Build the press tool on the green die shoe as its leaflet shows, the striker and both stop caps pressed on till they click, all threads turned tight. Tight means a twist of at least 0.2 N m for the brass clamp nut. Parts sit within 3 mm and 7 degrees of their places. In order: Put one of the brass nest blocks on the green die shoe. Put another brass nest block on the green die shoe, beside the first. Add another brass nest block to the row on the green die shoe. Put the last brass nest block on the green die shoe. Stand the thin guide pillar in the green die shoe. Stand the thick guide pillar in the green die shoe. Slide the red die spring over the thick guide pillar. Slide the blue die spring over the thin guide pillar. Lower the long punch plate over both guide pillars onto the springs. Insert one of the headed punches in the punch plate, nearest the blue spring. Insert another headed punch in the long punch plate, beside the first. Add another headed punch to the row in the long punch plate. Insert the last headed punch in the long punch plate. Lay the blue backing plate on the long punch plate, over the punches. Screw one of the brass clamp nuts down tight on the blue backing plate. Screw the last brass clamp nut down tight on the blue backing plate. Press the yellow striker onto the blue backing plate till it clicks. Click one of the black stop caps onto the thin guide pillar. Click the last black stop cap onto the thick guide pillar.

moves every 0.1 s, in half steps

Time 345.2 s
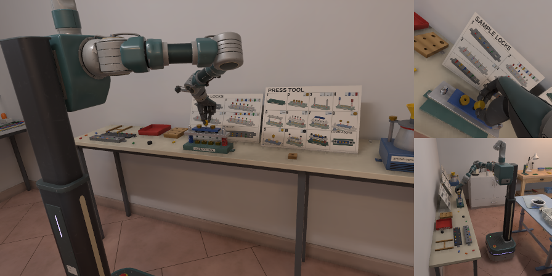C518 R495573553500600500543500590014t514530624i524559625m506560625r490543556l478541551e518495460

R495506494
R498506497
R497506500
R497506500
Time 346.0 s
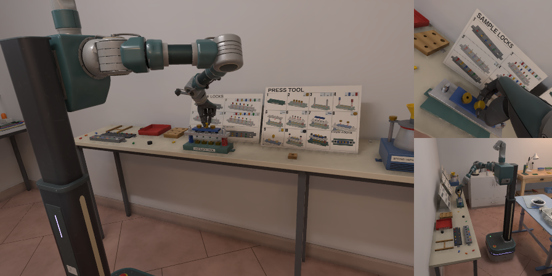C518 R495576552500600500543500590014t514530624i524559625m506560625r490543556l478541551e518496460

hold
R496502498
R497502500t502516495
R499504498
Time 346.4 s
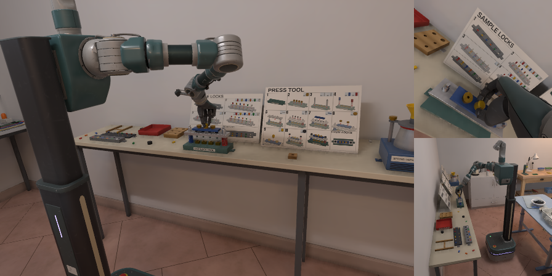C518 R495577552500600500543500590014t515530624i524559625m506560625r490543556l478541551e518497460

hold
R497498500
R497498500
hold
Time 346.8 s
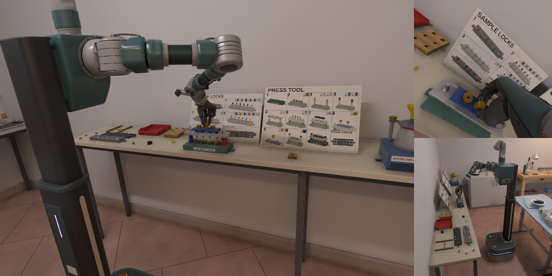C518 R495577553500600500543500590014t515531624i524559625m506560625r490543556l478541551e518497461

hold
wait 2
R498500497
Rt502524491i498489496m500488494l500500501
Rt503531487i497486495m499485492
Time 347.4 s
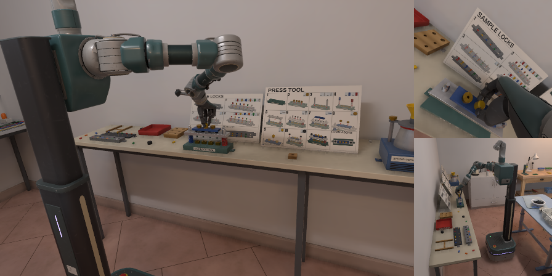C518 R495577552500600500543500590014t515531624i524559625m506560625r490543556l478542551e518497460

R499502498i497485494m499484491
R497506500t503532486i497484494m499483491
R499510498l500500499
R498514497
